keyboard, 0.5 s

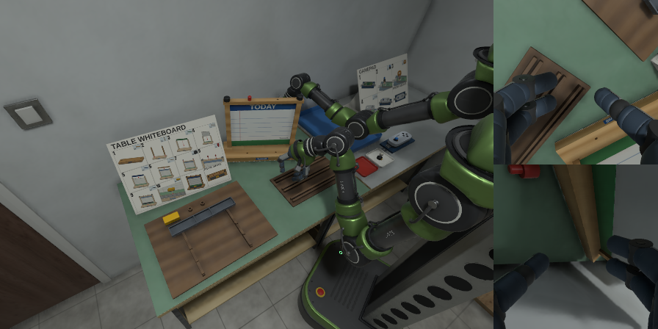R 136 774 1017, -57 65 -50, -9 -66 -75, 52, tips 0 -33 146, 12 36 147, -12 35 147. L 163 679 593, -22 97 10, -88 -24 40, 34, tips 0 26 146, 12 -25 147, -12 -25 147. Base. Camera 874, 1 73 68, 100 -1 0

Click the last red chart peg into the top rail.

R> d24 f4 w14 i15 q13 j2 x21 thumb 0 8 -1 index 0 -7 -1 middle 0 -7 -1 L> x1
